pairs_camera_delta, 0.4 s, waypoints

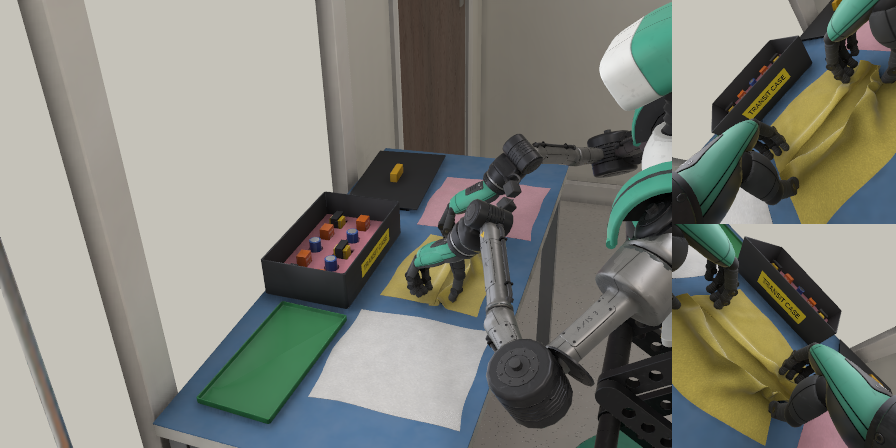R 271 37 1584, 7 87 49, -98 -4 20, 41, tips 15 19 125, 21 74 125, 4 74 125, -12 75 122, -27 76 109. L 196 126 1439, 6 87 50, 77 27 -57, 41, tips 15 -19 124, 21 -74 126, 4 -75 125, -12 -75 122, -28 -77 109. Base. Camera 849, -8 -87 -49

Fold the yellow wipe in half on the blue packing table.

R: position x=-3 y=+4 z=-7 rotation rx=-0.4 ry=+0.2 rz=-0.2 grip=-1 thumb thumb_x=+0 thumb_y=-1 thumb_z=+0 index index_x=+0 index_y=+0 index_z=-1 middle middle_x=+0 middle_y=-1 middle_z=+0 ring ring_x=+0 ring_y=+0 ring_z=+0 little little_x=+0 little_y=+0 little_z=+0 | L: position x=+0 y=+1 z=-1 rotation rx=+0.3 ry=+0.2 rz=-0.4 grip=+1 thumb thumb_x=+0 thumb_y=+1 thumb_z=+0 index index_x=+0 index_y=+0 index_z=+0 middle middle_x=+0 middle_y=+0 middle_z=+0 ring ring_x=+0 ring_y=+0 ring_z=+0 little little_x=+0 little_y=+0 little_z=+0 | base forward=+0 left=+0 turn_left=+0.0
